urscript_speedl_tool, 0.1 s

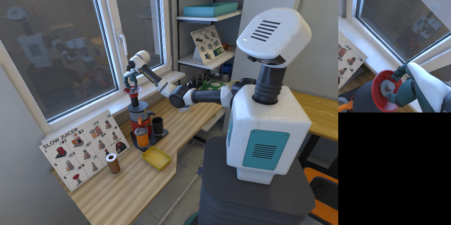R -265 497 1021, 0 100 0, -87 0 50, 39, tips 15 20 124, 23 74 126, 7 73 125, -10 41 64, -22 39 58. Base. Camera 884, -3 57 82, 100 5 0

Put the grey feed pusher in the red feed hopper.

speedl(in_tool([0.037, -0.077, -0.159, 0.00, 0.00, 0.00]), a=5)
rq_move(76)
set_thumb([0.000, -0.049, 0.000])
set_index([0.000, 0.040, 0.000])
set_middle([0.000, 0.049, 0.000])
set_ring([0.000, 0.000, 0.000])
set_little([0.000, 0.003, 0.011])
set_base([0.000, 0.000, 0.00])
